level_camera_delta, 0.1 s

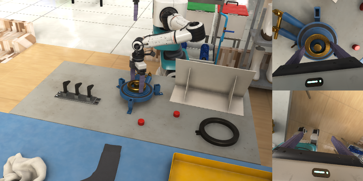R 18 631 1948, 0 100 0, 4 0 100, 128. L 30 835 1313, -1 100 0, 40 0 -92, 110. Base. Camera 1722, 2 55 83, 100 -3 0

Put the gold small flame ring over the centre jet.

R500500500 L500503501499500500490 B500500500
